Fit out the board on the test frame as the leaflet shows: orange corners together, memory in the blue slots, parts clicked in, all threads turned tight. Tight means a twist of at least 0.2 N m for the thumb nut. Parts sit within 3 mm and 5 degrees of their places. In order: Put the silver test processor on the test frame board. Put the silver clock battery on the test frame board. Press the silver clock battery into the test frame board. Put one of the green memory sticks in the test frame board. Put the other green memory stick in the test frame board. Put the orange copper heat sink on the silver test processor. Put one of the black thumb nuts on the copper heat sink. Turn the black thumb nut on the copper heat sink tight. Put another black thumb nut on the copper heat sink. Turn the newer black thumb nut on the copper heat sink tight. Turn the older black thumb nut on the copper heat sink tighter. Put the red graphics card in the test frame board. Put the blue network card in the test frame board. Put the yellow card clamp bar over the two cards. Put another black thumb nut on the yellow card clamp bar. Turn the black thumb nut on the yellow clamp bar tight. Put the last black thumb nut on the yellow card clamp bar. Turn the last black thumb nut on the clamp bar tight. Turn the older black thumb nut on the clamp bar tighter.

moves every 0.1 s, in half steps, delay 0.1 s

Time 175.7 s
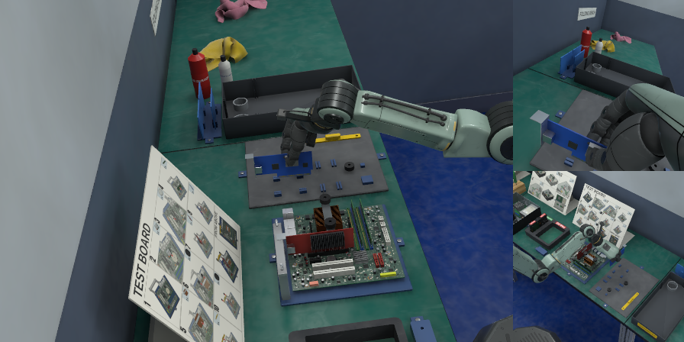C538 R493718539464593499495500600003t520545648i531567650m507567650r487550570e601688502

R525474397
R525474397499500501500
R525474397r499501499
R524474399
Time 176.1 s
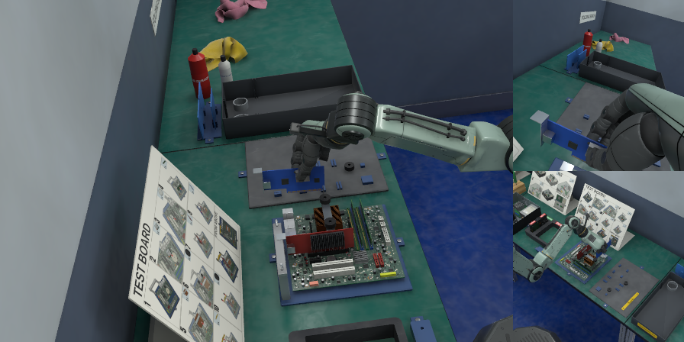C538 R498712517463593499495499600003t519545648i530567650m507567650r487550568e605690494

R525474397500498500500
R525476397499498501500
R525478397
R525484397
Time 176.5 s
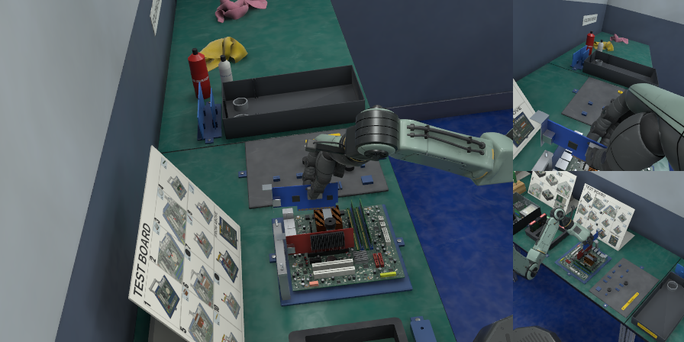C538 R504707495462592499495499600003t519545648i530567650m507566649r486551567e607691487

R521512405
R517544417499500501500
R511572447
R506582476
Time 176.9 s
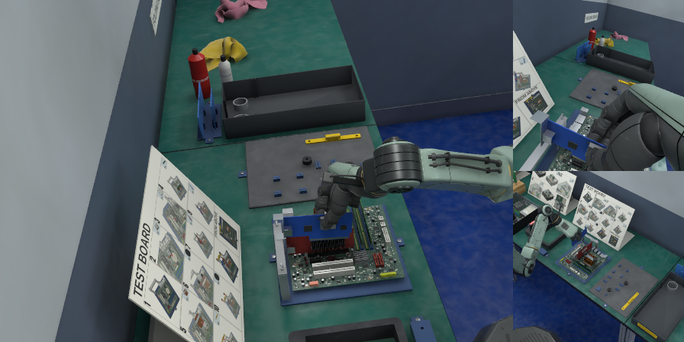C538 R508712475461592499495499600003t519545648i530567650m507566649r486551567e609690480

R504572493
R503552500
R501526501
R500508500
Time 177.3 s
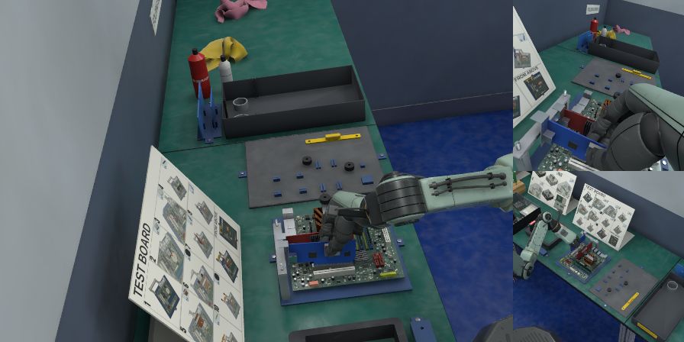C538 R509726474461592499495499600003t519545648i530567650m507566649r486551567e612692481

hold
hold
R500504500504498498500
R499510499508496500500
R500510497
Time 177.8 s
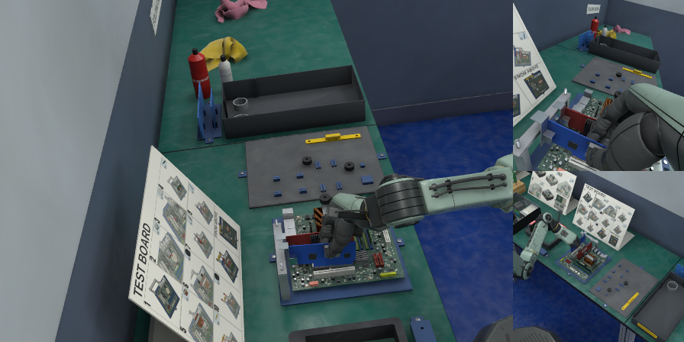C538 R509726474462592499494498600003t520545648i530567650m507566649r486551567e612692481

R501506499
R500504500
R500504500
R500502497
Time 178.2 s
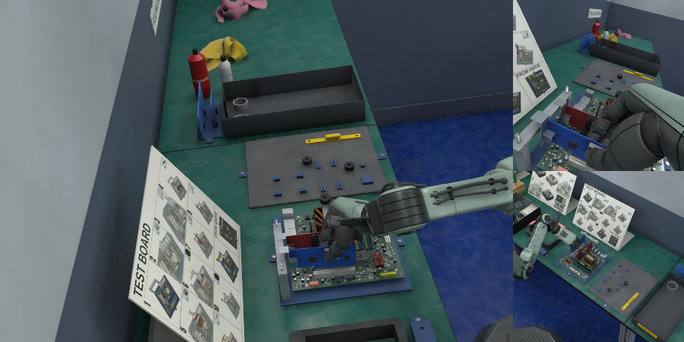C538 R509728474461592501493496600003t519545648i530567650m507566649r486551567e613692481

hold
R500500497
R501500499
R501502501
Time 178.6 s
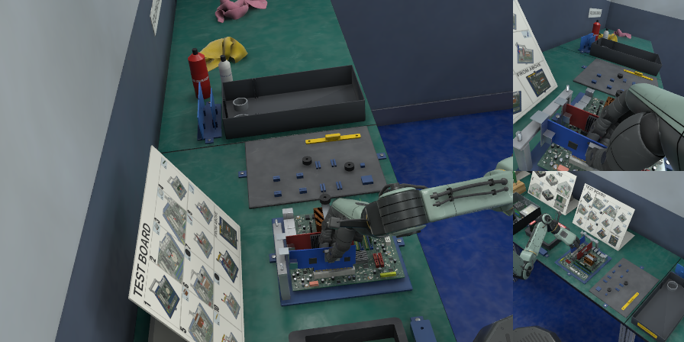C538 R509729473461592501493496600003t519545648i530567650m507566649r486551567e613692480

R501502501500500497500
R499502501
R499502501500500497500
R499504501501500496500
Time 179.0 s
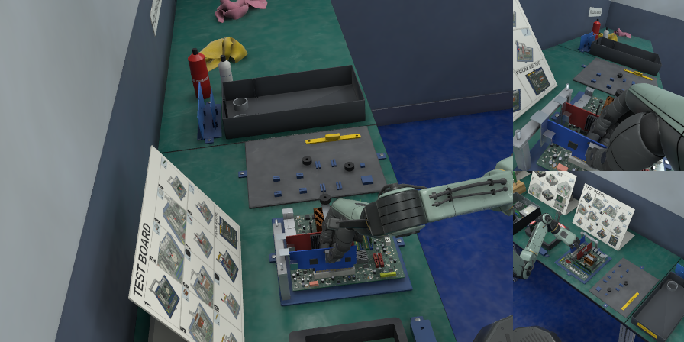C538 R509729473463593501493496600003t519545648i530567650m507566649r486551567e612692480

R497504500501500496500
R497504500500500497500
hold
R500500500
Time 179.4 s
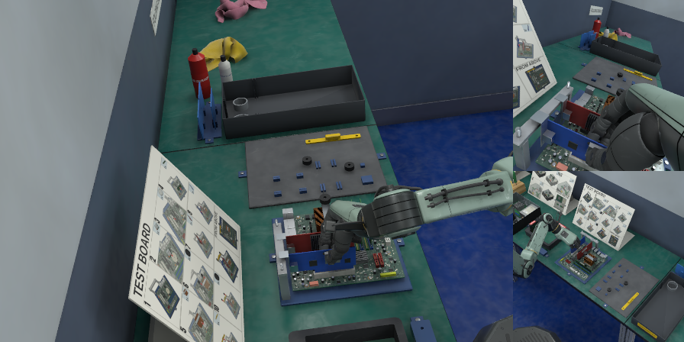C538 R508730473465594501493496600003t519545648i530567650m507566649r486551567e611691480

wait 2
R500504500501500499500t502527488i498486495m499485492
R499508499t502528488m499484492
R499510499
R500512500t502529488
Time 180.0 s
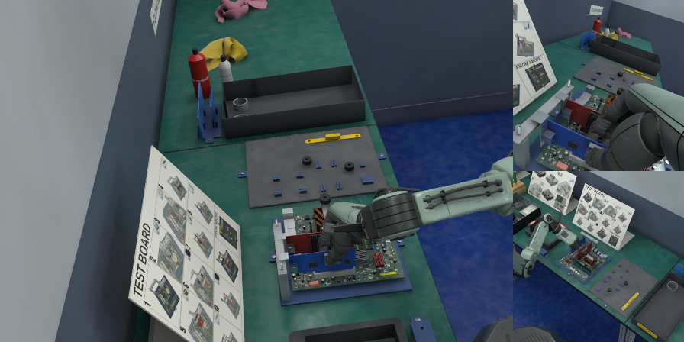C538 R508731473466594502493495600003t519545648i531567650m506566649r486551567e610691480

R501512501
R501516501
R501520501
R501522501
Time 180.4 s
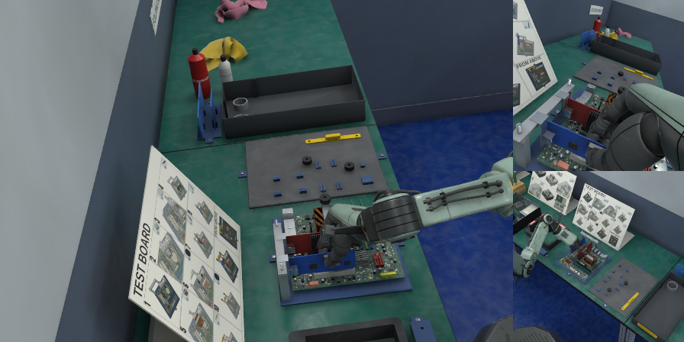C538 R508732473465594502493495600002t519545648i532566650m506566649r486551567e611691480

R500522500t504530487i496486494m501486493
hold
R500512500
R500504500
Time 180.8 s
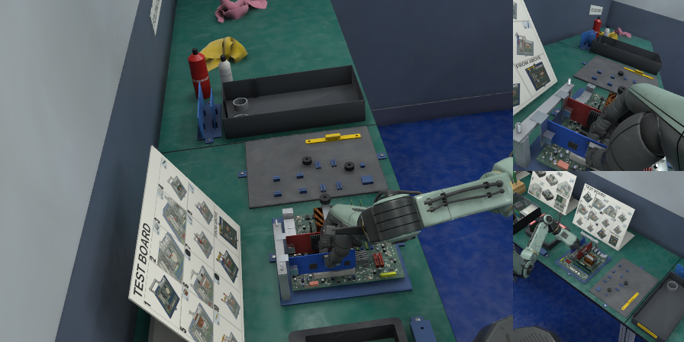C538 R508732473465594502493495600002t520545648i531567650m508566649r486551567e611691480

R500498500500500497500
R500494500
hold
hold
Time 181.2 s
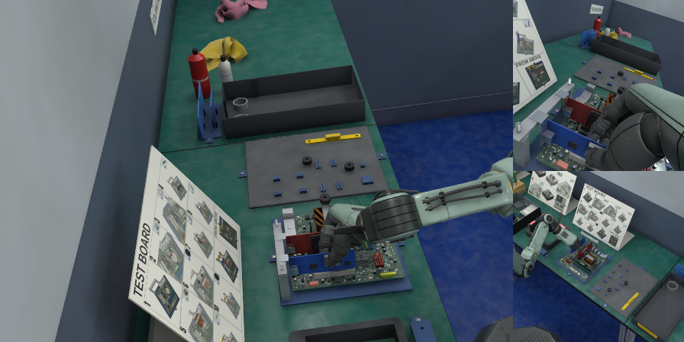C538 R508732473467594502493495600003t520545648i530567650m509566650r486551567e611691480

R500498500
hold
hold
hold
R500500500
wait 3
Rt502521492i498490496m499490495
Rt501506498i500497499m500497499
Rt500499500i500501500m500501500
hold
Ri500501500m500501500
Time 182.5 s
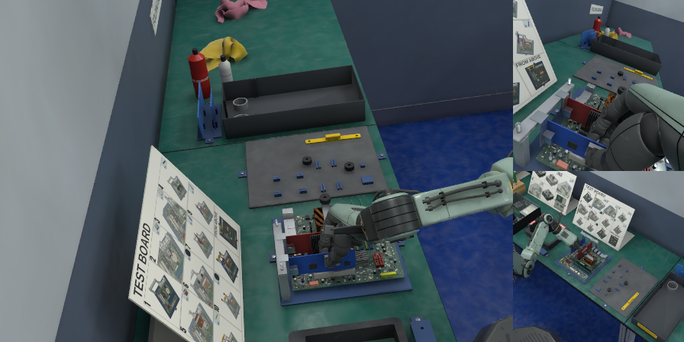C538 R508732473466594502493495600005t520543648i531568650m509567650r486551567e610691480

Rt500500499i500501500
Rt500497500i500503500m500503500
Rt500493500i500507500m500508500r500499504
Rt500492500m499509499r501497507
Rt500495500i500505500m500506500r501498509
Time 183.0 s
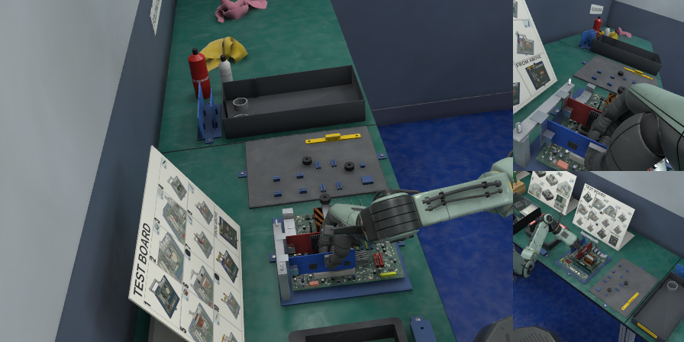C538 R508732473466594502493496600016t520538648i531573650m509573650r486551569e610691480

Rt500499500m500502500r501499507
Rr500500505
R500494500r500500503
R500472500
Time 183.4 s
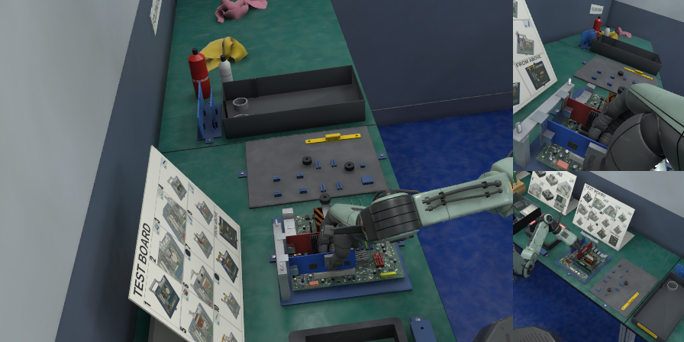C538 R508732473466594502493495600022t520536648i531577650m509577650r487549578e610691480

R502450504r500500501
R502434518500500497500
R503434538
R505460568500502494500
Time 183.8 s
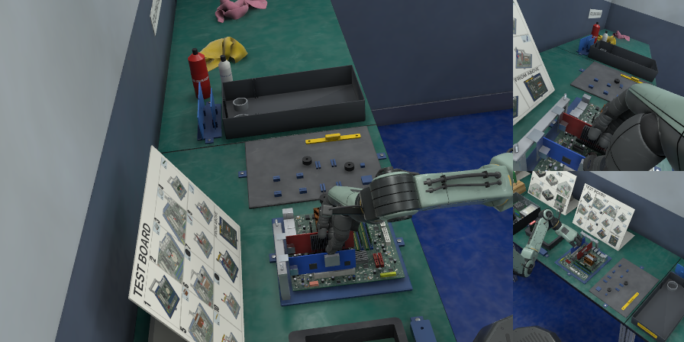C538 R509720476467594502493496600022t520536648i531577650m509577650r487549579e609691480

R508490593500502492500
R509504604500502492500
R507506606500502492500
R509506604500502492500
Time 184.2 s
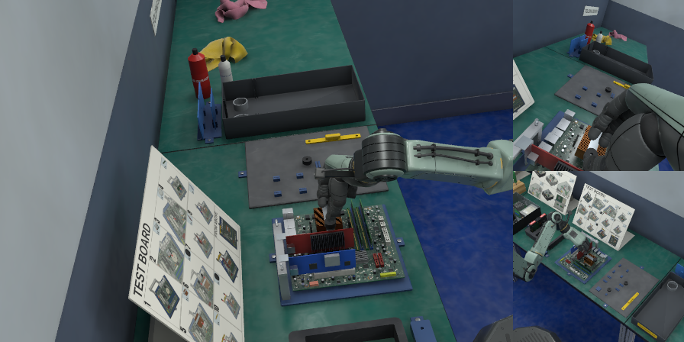C538 R510718496473596501494497600022t520536648i531577650m509577650r487549579e611692486

R510504603501502493500
R509504602501502493500
R509506604501502493500
R509506604501502493500
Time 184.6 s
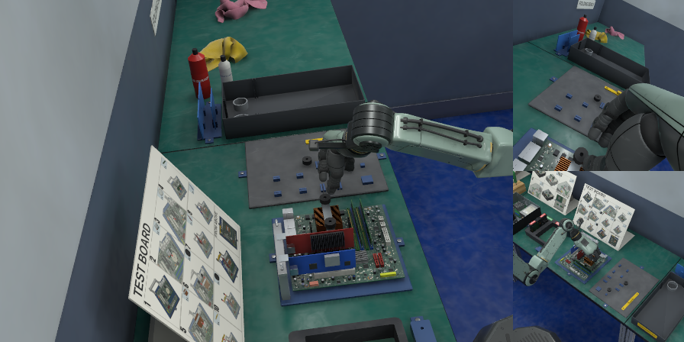C538 R513719519479598501494498600022t520536648i531577650m509577650r487549579e612693493

R509506604501502493500
R509504602501502493500
R509504602501502493500
R507506603501502493500
